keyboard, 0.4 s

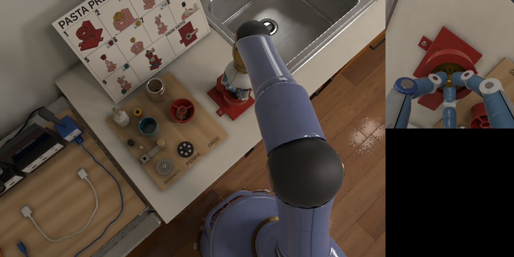R 112 759 355, 0 100 1, -69 1 -72, 6, tips 0 -12 146, 9 5 146, -10 5 146. Base. Camera 1759, -3 96 30, 100 3 0

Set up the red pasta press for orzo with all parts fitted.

> f3 x6 thumb 0 -13 6 index 17 8 10 middle -16 10 11
